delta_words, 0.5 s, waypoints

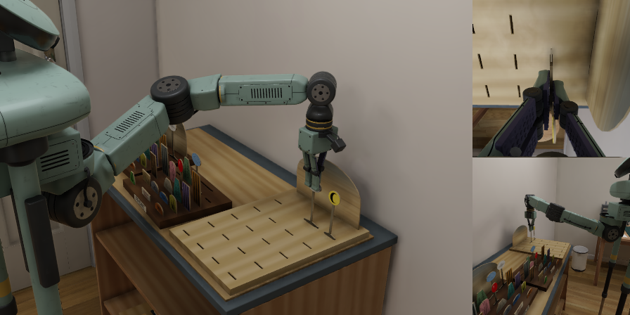R 204 632 1226, 0 100 0, 83 0 56, 3. Base. Camera 784, 0 42 91, 100 -1 0

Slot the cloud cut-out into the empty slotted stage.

R up 20 away 1 close 2 B500500500
